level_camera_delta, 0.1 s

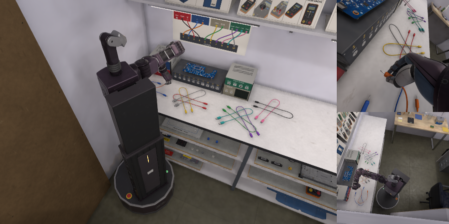R -45 1254 1401, -16 97 21, 79 25 -55, 6, tips 14 30 104, 19 49 106, 3 49 105, -10 43 102, -24 44 91. Base. Camera 2125, -2 76 65, 100 3 0

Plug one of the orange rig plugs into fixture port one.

R527515505510489498494t502525489i498484493m500493497r500498499l500500500 B500500500
